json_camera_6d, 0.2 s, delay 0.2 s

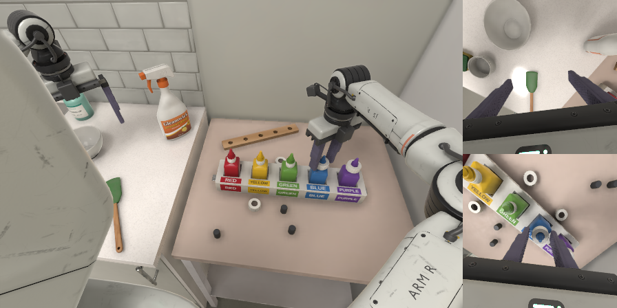R 258 21 699, 6 65 76, 90 -36 24, 47. L -372 -71 670, 5 65 76, 84 -44 32, 128. Base. Camera 1538, -6 -65 -76
{"right": {"position": [0.258, 0.021, 0.699], "rotation": [-0.432, -0.667, 0.608, 0.900, -0.362, 0.243], "gripper": 0.047}, "left": {"position": [-0.372, -0.071, 0.670], "rotation": [-0.545, -0.616, 0.568, 0.836, -0.443, 0.322], "gripper": 0.128}, "base": [0.000, 0.000, 0.000]}

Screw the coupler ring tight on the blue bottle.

{"right": {"position": [0.257, 0.021, 0.699], "rotation": [-0.915, -0.268, 0.300, 0.398, -0.710, 0.581], "gripper": 0.047}, "left": {"position": [-0.372, -0.071, 0.670], "rotation": [-0.545, -0.616, 0.569, 0.836, -0.443, 0.322], "gripper": 0.128}, "base": [0.000, 0.000, 0.000]}
